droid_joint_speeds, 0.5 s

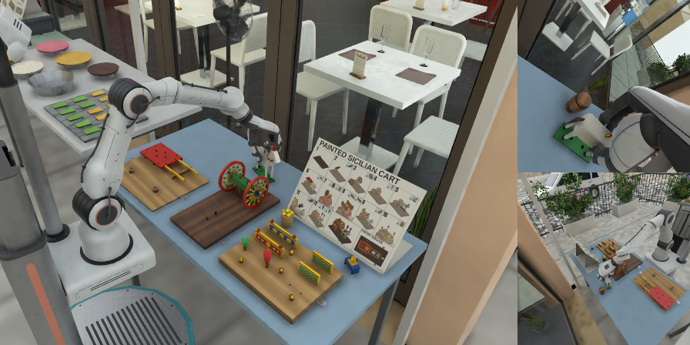R joints -8 22 93 -47 43 23, 738 21 79, -3 -25 -97, 99 -12 0, 30, tips 21 39 176, 34 91 178, 9 91 177, -14 57 91, -30 56 82. Torso joints 386. Base. Camera -170 -1114 1048, 50 64 -59, 80 -59 3

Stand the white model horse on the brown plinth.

[0.00, -0.05, -0.08, 0.06, 0.13, -0.16, 0.89, 0.002, 0.007, -0.005, -0.001, -0.005, -0.003, 0.000, -0.005, -0.004, 0.000, 0.002, -0.014, 0.000, 0.003, -0.010, 0.000, 0.000, 0.000, 0.000]
